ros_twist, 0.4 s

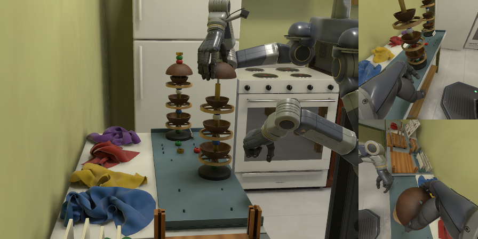R 468 58 386, -21 4 -98, 61 79 -10, 96, tips 16 -14 122, 21 108 123, 4 109 125, -13 105 121, -28 101 104. L 354 217 140, -29 -31 -91, -72 70 0, 19, tips 15 -23 125, 16 -71 125, 6 -43 74, -10 -40 66, -22 -39 60. Base. Camera 747 1347 601, -11 -95 -28, -99 11 1

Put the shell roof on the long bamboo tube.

right_twist: {linear: {x: 0.001, y: 0.001, z: -0.009}, angular: {x: 0.04, y: 0.07, z: 0.00}}
right_gripper: {position: 0.092}
right_thumb: {thumb_x: -0.002, thumb_y: 0.000, thumb_z: 0.000}
right_index: {index_x: 0.000, index_y: 0.000, index_z: 0.000}
right_middle: {middle_x: 0.000, middle_y: 0.000, middle_z: 0.000}
right_ring: {ring_x: 0.000, ring_y: 0.000, ring_z: 0.000}
right_little: {little_x: 0.000, little_y: 0.000, little_z: 0.000}
left_twist: {linear: {x: 0.000, y: 0.000, z: 0.000}, angular: {x: 0.00, y: 0.00, z: 0.00}}
left_gripper: {position: 0.019}
left_thumb: {thumb_x: 0.000, thumb_y: 0.000, thumb_z: 0.000}
left_index: {index_x: 0.000, index_y: 0.000, index_z: 0.000}
left_middle: {middle_x: 0.000, middle_y: 0.000, middle_z: 0.000}
left_ring: {ring_x: 0.000, ring_y: 0.000, ring_z: 0.000}
left_little: {little_x: 0.000, little_y: 0.000, little_z: 0.000}
cmd_vel: {linear: {x: 0.000, y: 0.000}, angular: {z: 0.000}}
